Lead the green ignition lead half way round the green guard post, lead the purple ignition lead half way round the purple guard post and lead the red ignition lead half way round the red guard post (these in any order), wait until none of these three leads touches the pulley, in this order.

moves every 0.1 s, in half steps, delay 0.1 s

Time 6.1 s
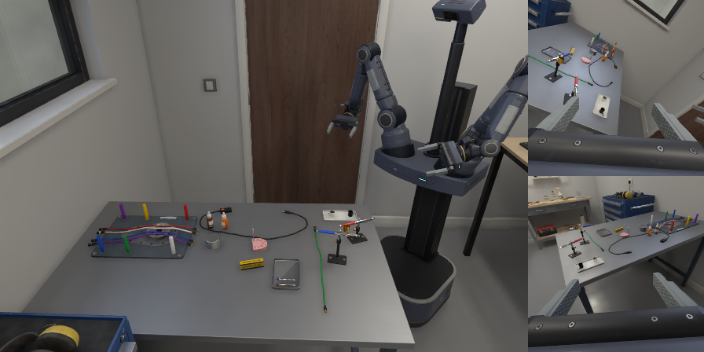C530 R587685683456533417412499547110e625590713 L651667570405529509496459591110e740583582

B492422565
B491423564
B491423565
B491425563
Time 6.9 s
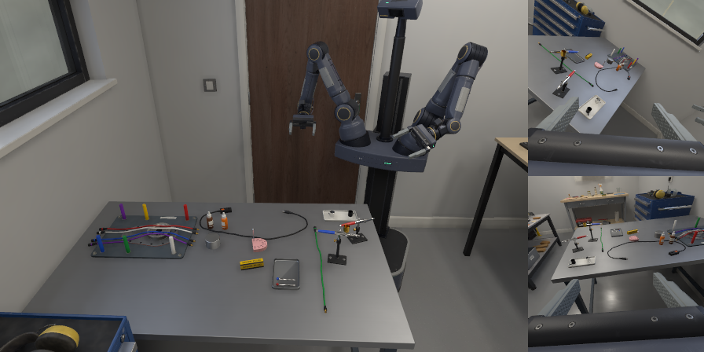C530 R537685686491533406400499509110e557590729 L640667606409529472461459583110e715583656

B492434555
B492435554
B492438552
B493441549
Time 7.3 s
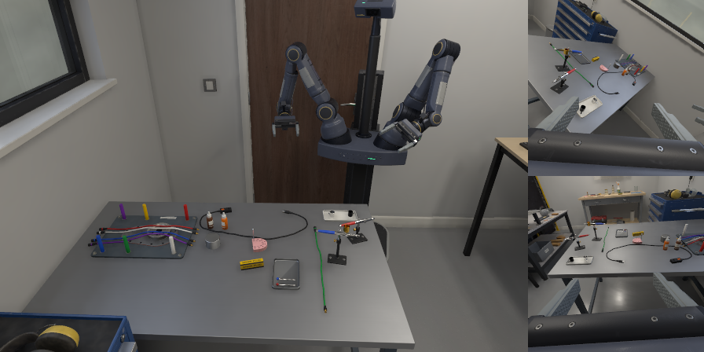C530 R520685683504533406400499495110e537590728 L633667618413529459450459576110e702583674

B493446545
B493450542
B493454539
B494459535
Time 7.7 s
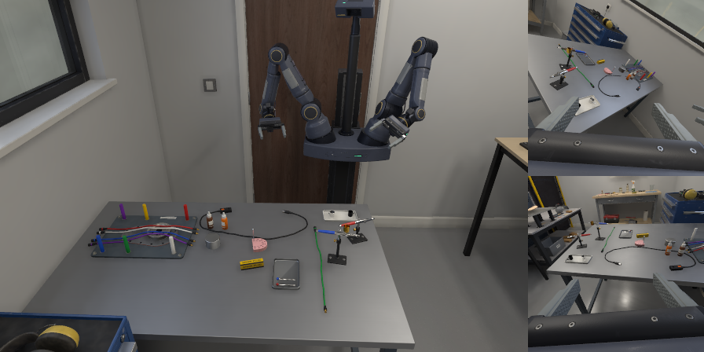C530 R504685677517533407402499482110e514590724 L624667628419529448441459569110e685583694

B495463531
B495467527
B496472523
B496476520
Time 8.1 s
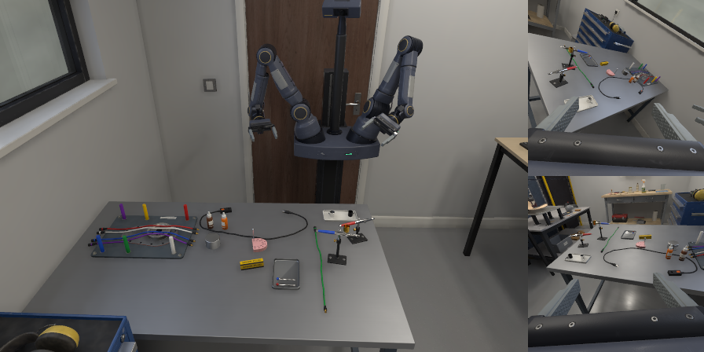C530 R493685672525533409404499473110e496590719 L617667634425529441434459563110e670583707

B497482515
B498487511
B499492507
hold
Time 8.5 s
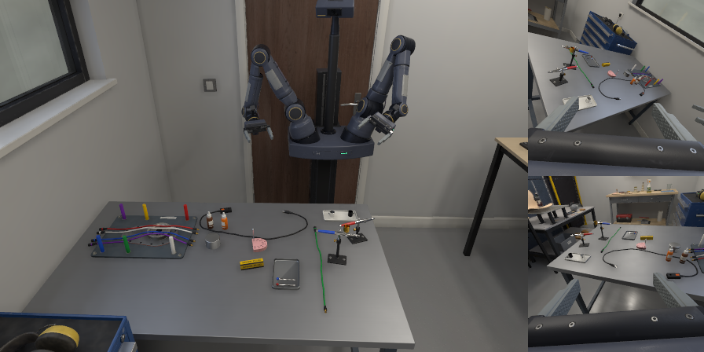C530 R489685670528533410405499470110e491590716 L615667636427529438432459561110e665583711

B503496498
B507490494
B511483490
B515477486
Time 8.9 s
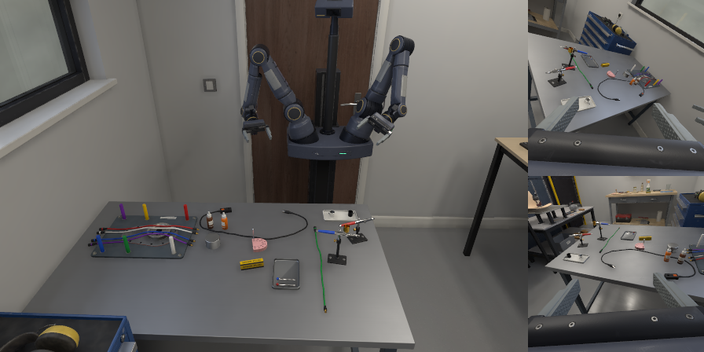C530 R487685669527533410404499471110e489590716 L612667634426529439433459562110e663583709

B520470483
B523464480
B527458477
B529454474
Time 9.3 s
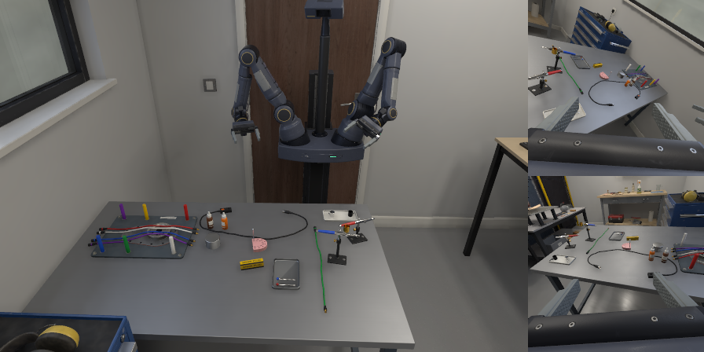C530 R470685666523533408403499476110e476590713 L593667625423529443436459565110e650583698

B532450472
B535445469
B536443468
B538440466
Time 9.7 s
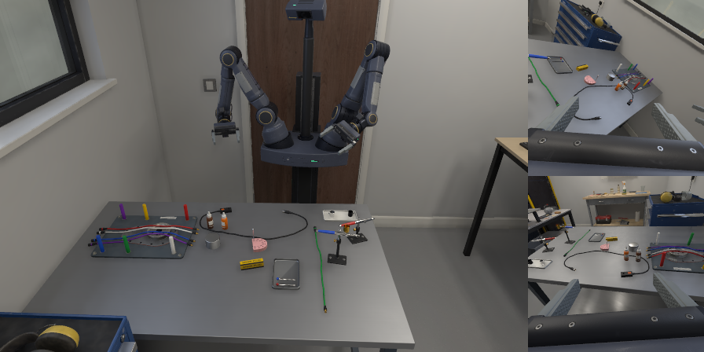C530 R443685663515533407401499484110e454590709 L562667611419529450442459570110e626583681

B539437465
B540436464
B539437465
B539438465
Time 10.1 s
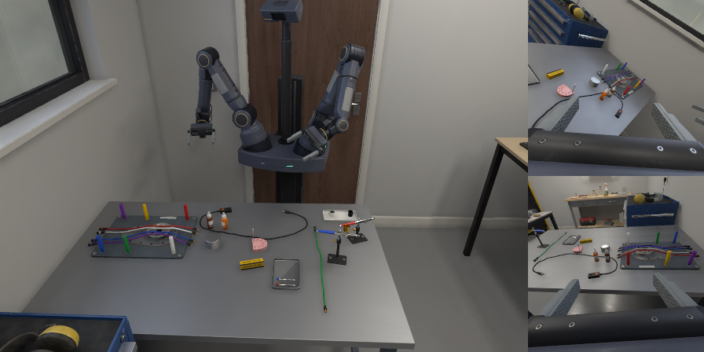C530 R406685663504533406400499495110e420590707 L518667597413529460450459576110e586583657

B539438465
B538440466
B535444469
B533447470
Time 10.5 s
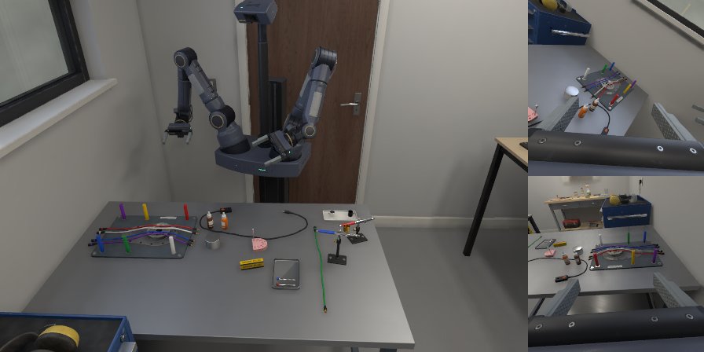C530 R378685665496533406400499504110e399590708 L484667590410529467457459580110e561583646

B531451473
B529455475
B526460478
B521467481
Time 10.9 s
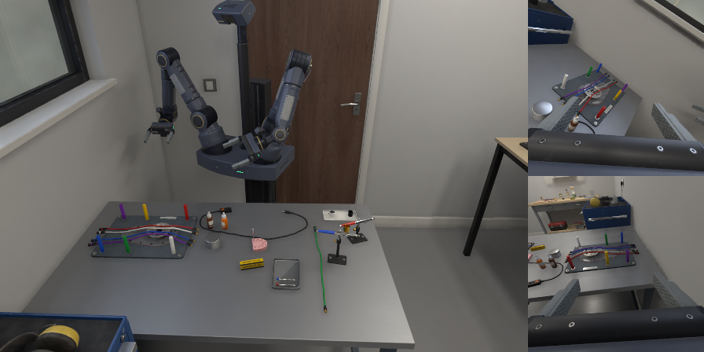C530 R351685670488533406401499512110e372590712 L450667586408530475464459584110e528583634

B518472484
B514479488
B510485491
B505492495
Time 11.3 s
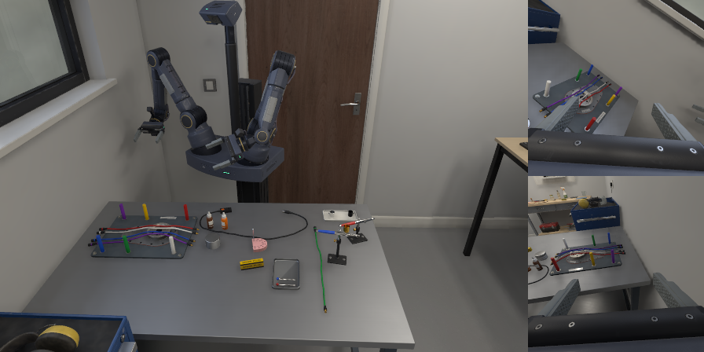C530 R340685673485533407401499516110e364590713 L437667586407529478467459585110e517583631

hold
hold
hold
hold
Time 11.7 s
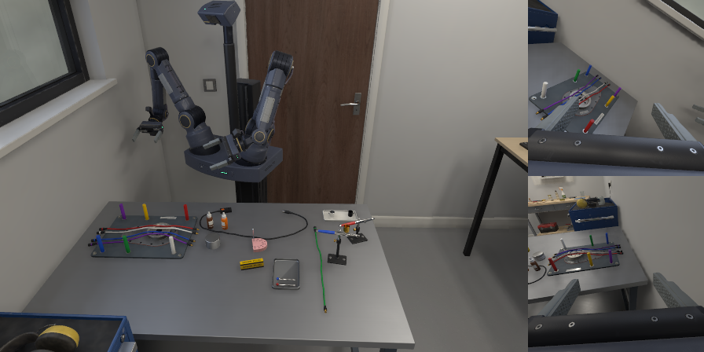C530 R339685673484533407401499516110e361590714 L435667586407529479468459585110e514583630

hold
L541528487501490494493
L580556474502478488486
L599570469503472484500
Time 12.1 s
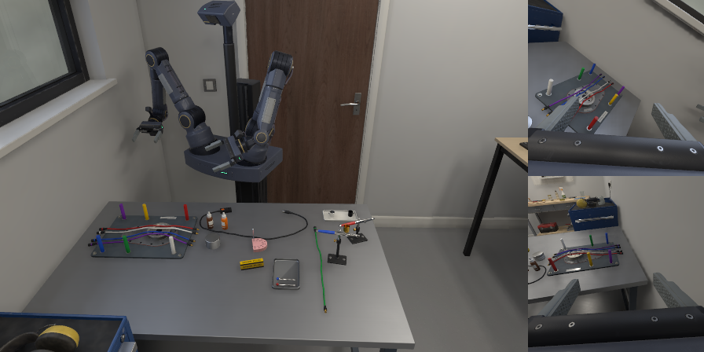C530 R339685673484533407401499516110e361590714 L440671584409532474462459583110e514583629

L597568469503474484479
L597568469503474484500
L601570469503472484488
L601570469503472484500
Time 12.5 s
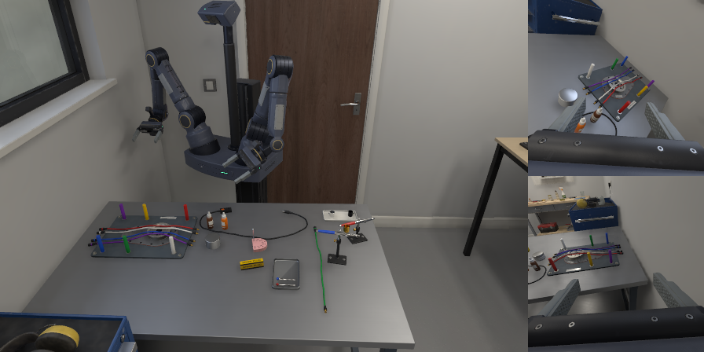C530 R339685673484533407401499516110e361590714 L463687577421543456441464572081e513586619

L599568469503474484493
L601570469503474482500
L601570471503472482493
L599568471503472484500
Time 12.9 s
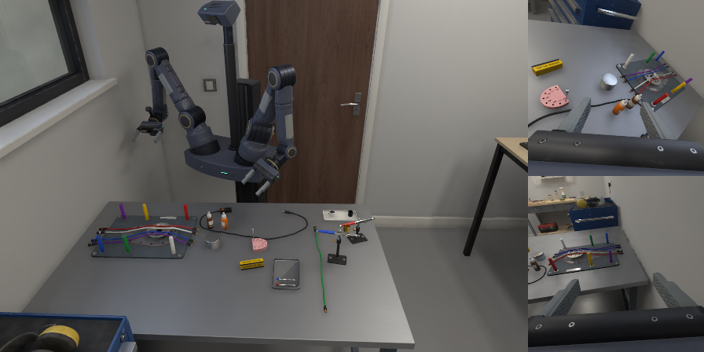C530 R339685673484533407401499516110e361590714 L481700571434551445426469560068e514591608

L599566471501474484493
L599566471503474484500
L600566473503472484493
L600566473503472484500
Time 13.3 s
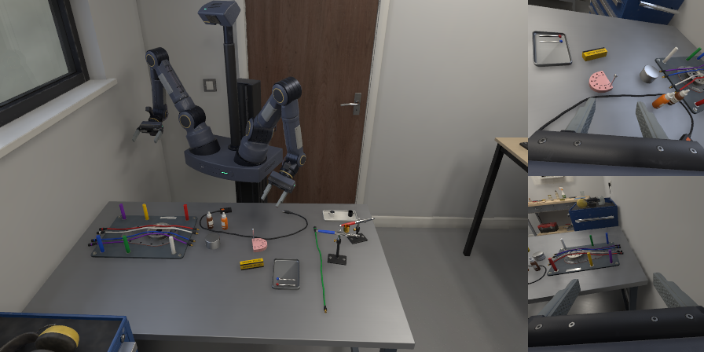C530 R339685673484533407401499516110e361590714 L502714565452559435413477544054e519601595

L602564474503472482495
L600556473503472484500
L598548475501472484500
L600540475501474484500
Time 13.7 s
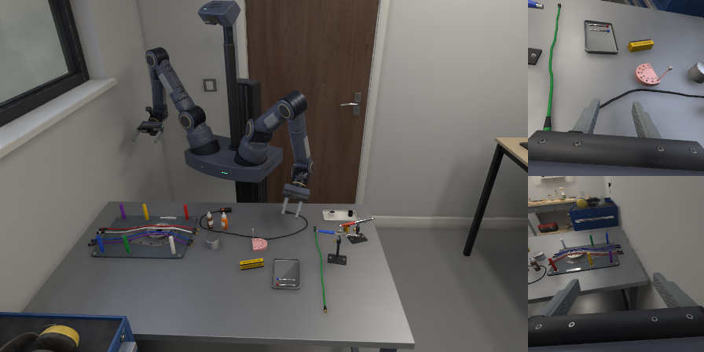C530 R339685673484533407401499516110e361590714 L523727560472565429404487526048e524613587

L596530475503474484500e505528483
L594522476503474484500
L587516477502476486500
L559508486502484490500
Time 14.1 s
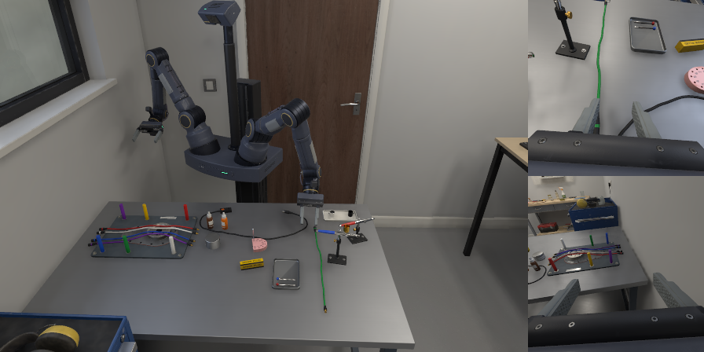C530 R339685673484533407401499516110e361590714 L544733554493568427400497507048e526619583

hold
hold
hold
hold
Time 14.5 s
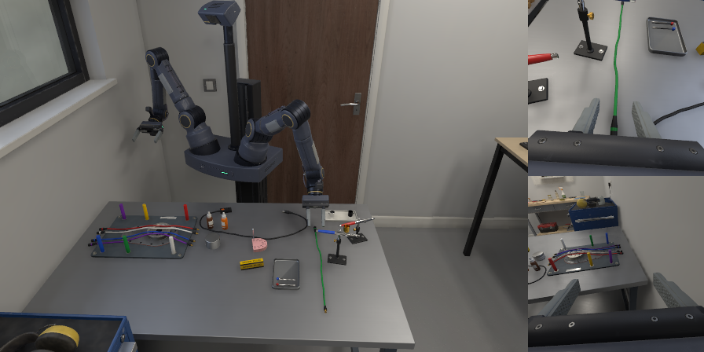C530 R339685673484533407401499516110e361590714 L548734553498568427400500503048e527621583

L500500500
L500500498500500500473
L499502496
L497504491
L497506491
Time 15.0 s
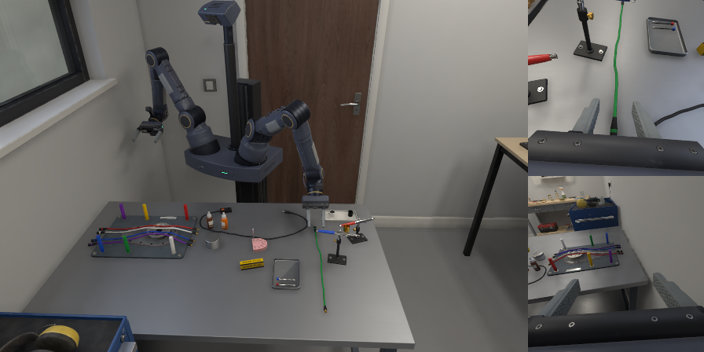C530 R339685673484533407401499516110e361590714 L548735552498568427400500503048e526621582

L499506492
L499506492
L500504490498498500500
L498504489
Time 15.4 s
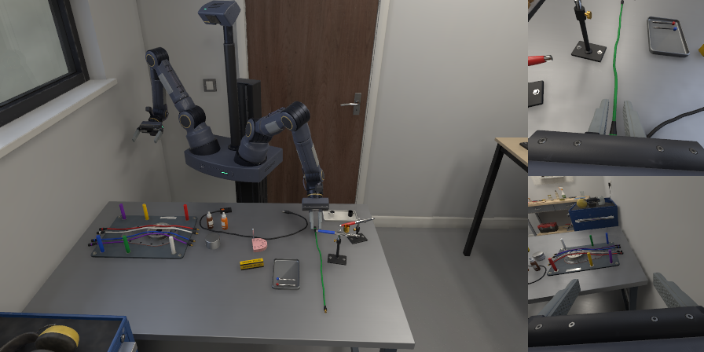C530 R339685673484533407401499516110e361590714 L548736550498568427400500503021e526622581

L497506491
L499506492
L499504492
L499504492500500502500
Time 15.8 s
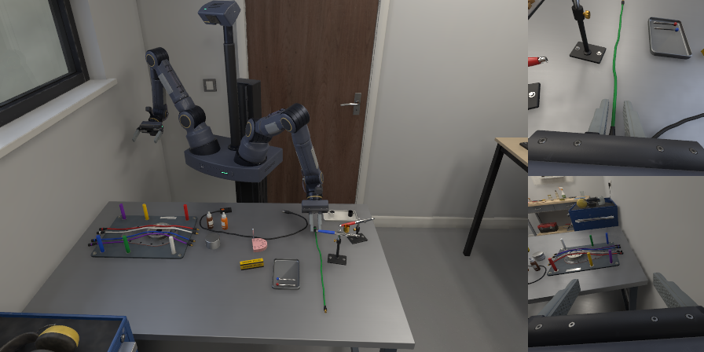C530 R339685673484533407401499516110e361590714 L548737548499568426400500502021e526624580

L499508496
L500510500
L500510502
L500510502
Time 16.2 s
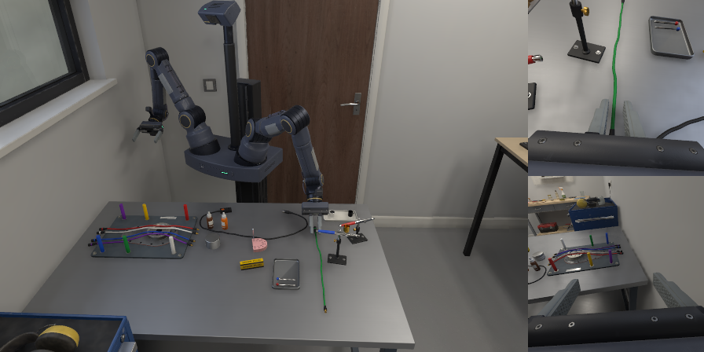C530 R339685673484533407401499516110e361590714 L548739547498568427400499502021e526625580

L500510502
L502508500
L502508500
L500506502
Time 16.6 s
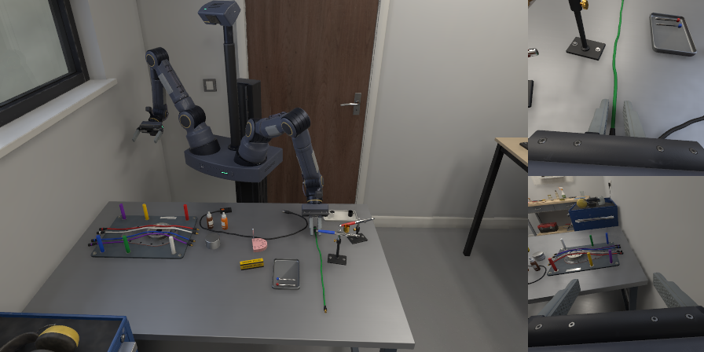C530 R339685673484533407401499516110e361590714 L548742547498568426400499502021e527628579

L500506502
L500506502
L500506502
L500506502
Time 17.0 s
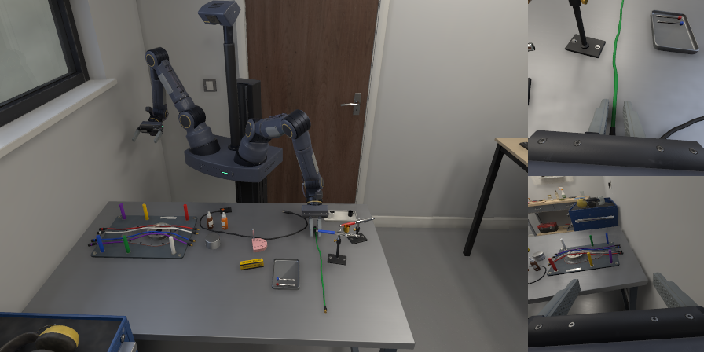C530 R339685673484533407401499516110e361590714 L548743547498568426400500502021e527629578

L500506500
L500498502
hold
hold
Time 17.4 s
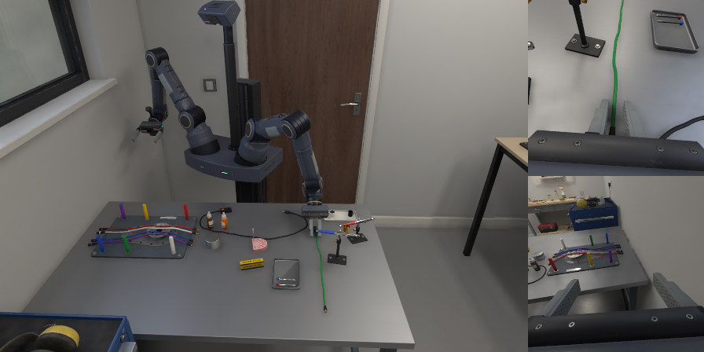C530 R339685673484533407401499516110e361590714 L548743547498568426400500502021e527629578

L500500500
hold
hold
hold
L500498500500500500479
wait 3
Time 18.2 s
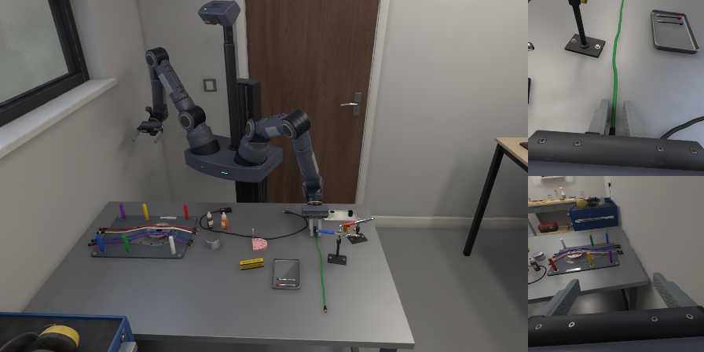C530 R339685673484533407401499516110e361590714 L548743547498568427400500502018e527629578

hold
hold
hold
hold
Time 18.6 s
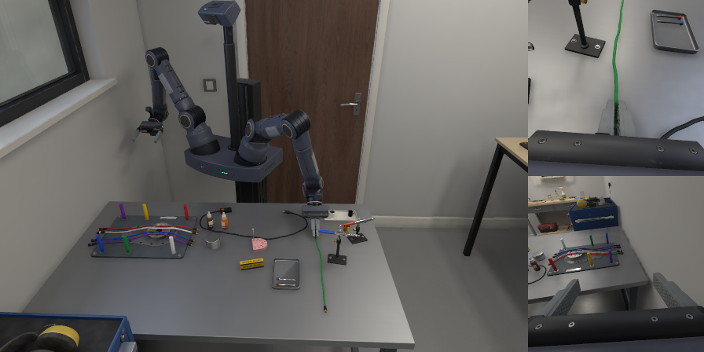C530 R339685673484533407401499516110e361590714 L548743547498568427400500502005e527629578

hold
hold
L499498504
hold
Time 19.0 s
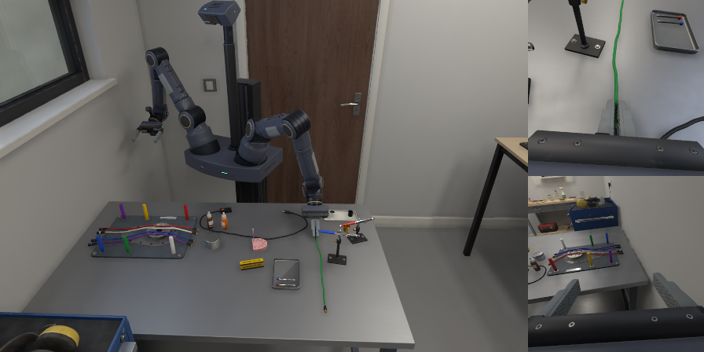C530 R339685673484533407401499516110e361590714 L548743547498568427400500502005e527629578

hold
hold
L500458502
L498420502500502500500
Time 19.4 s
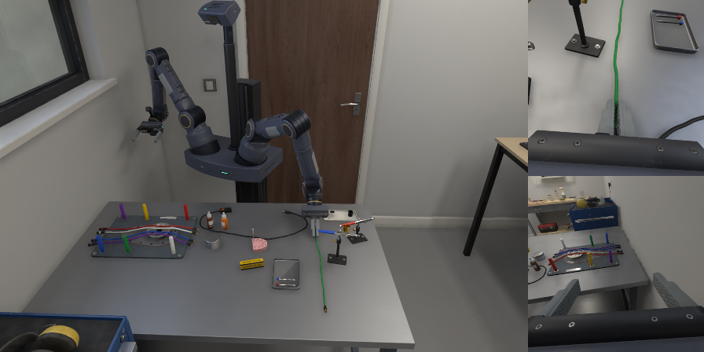C530 R339685673484533407401499516110e361590714 L547740547498568427400500502005e526626579

L491404503500510500500
L483410505500522500500
L477416506500530500500
L473412505500536500500
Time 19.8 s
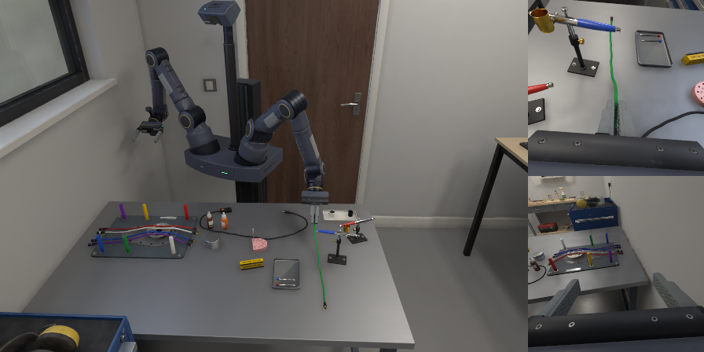C530 R339685673484533407401499516110e361590714 L544721548489568427401500515005e523608590

L470412507500538500500
L470412507500538498500
L470412507500536500500
L470412507502536500500
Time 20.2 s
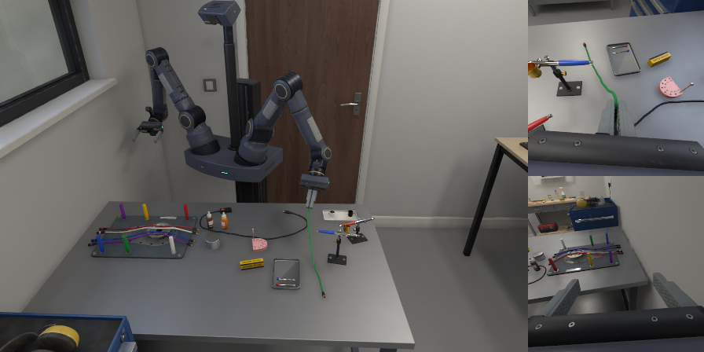C530 R339685673484533407401499516110e361590714 L538703549471568433409501541005e519595604

L470412509502538500500
L470412509500538500500
L472414509500538500500
L472414509500538500500
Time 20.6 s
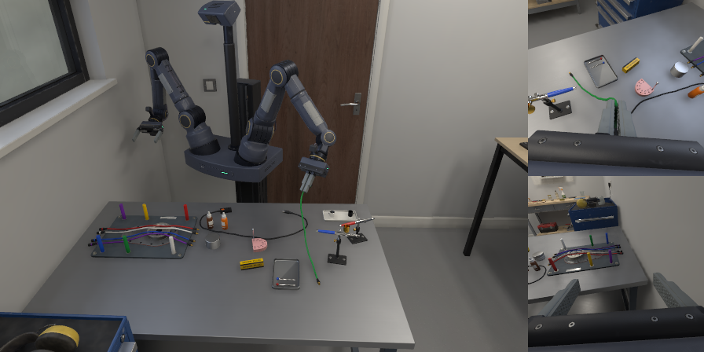C530 R339685673484533407401499516110e361590714 L532684551454569444423501564005e516587617

L474414510500536500500
L474414510502536500500
L478406510502536500500
L480400509500534500500
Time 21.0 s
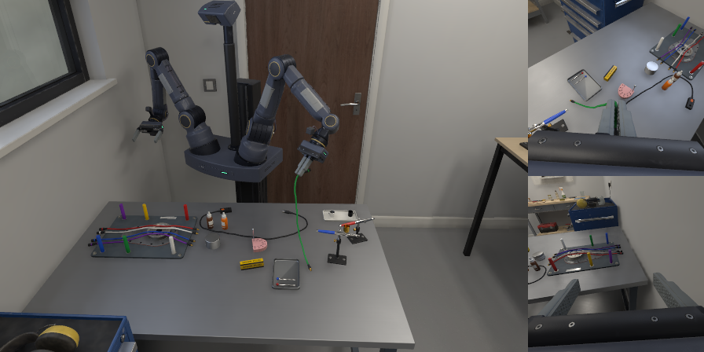C530 R339685673484533407401499516110e361590714 L527668552443570456439500579005e515585624

L483398503500522500500
L486402498
L483406491
L475404483
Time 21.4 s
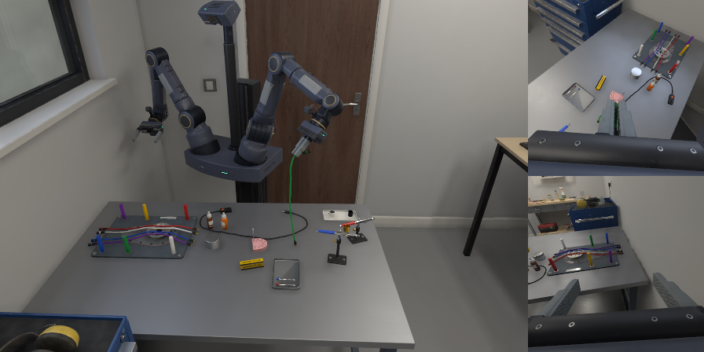C530 R339685673484533407401499516110e361590714 L524648553438570464450500587005e515583632

L465406478497498504500
L458408472
L449418466497498504500
L440436461498496502500
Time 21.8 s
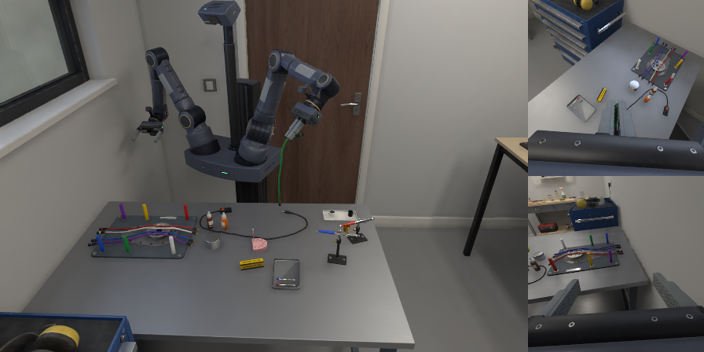C530 R339685673484533407401499516110e361590714 L515626546438569463449501586005e515582638

L433464455498496502500
L424484450497496504500
L417498444497496504500
L409500441497494504500
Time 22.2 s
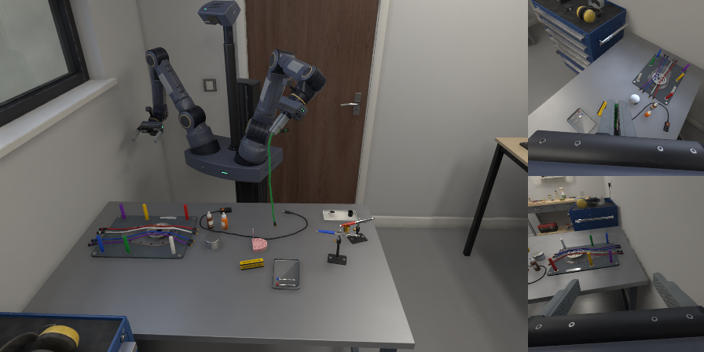C530 R339685673484533407401499516110e361590714 L499622536438567460447501584005e515582635

L403500438497494504500
L404500436497494504500
L406498436497496504500
L406498436497496504500
